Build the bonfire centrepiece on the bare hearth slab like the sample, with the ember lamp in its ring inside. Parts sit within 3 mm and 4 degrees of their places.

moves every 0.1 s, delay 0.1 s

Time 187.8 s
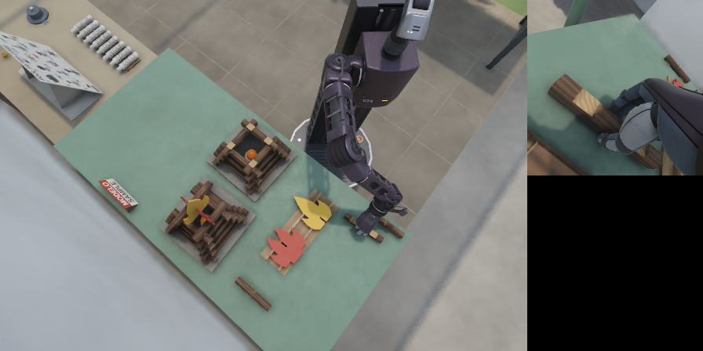C572 R598803296500600501441501419024t513520605i520557606m505557605r492534555l482533550e562720340

Rt502523492i498488496m499490496
Rl501500498
R501492501i498487496r500500498
R500480501r500500498l500500498
R494470503500500499500r500500498l500500498
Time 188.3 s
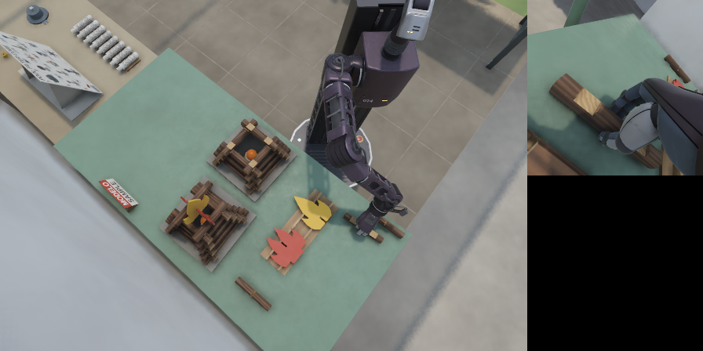C572 R598801296500600501441501419021t513523604i519556605m504556605r492534552l483533547e561718341

R484466505502499496500
R470464508503497492500r500500498l500501498e453470513
R457463511505495488500e435470522
R448463515505493484500e418483532
R444465517503492482500r500501498l500501498e409497544
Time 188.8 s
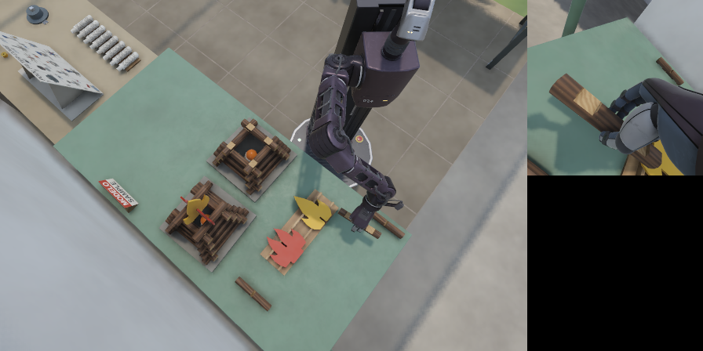C572 R585784299513599505446511417021t513523604i519556605m504556605r492534549l482534545e536705349

R442470520499490479500e409508557
R441476525495487475500e412520572
R442481531490485472500e420532586
R445487537485485471500r499501499l500501500e433546597
R448487542481488474500
